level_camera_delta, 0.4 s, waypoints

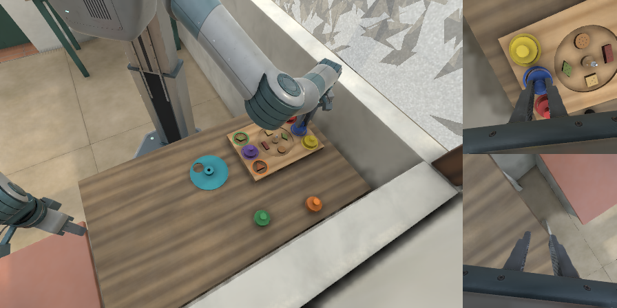R -454 704 135, 0 100 0, -96 0 28, 38. L 314 725 567, 0 100 0, -96 0 -27, 22. Base. Camera 804, 3 87 50, 100 -3 0

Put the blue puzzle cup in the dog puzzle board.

R499501499500500500500 L504503507500500499495 B500500500
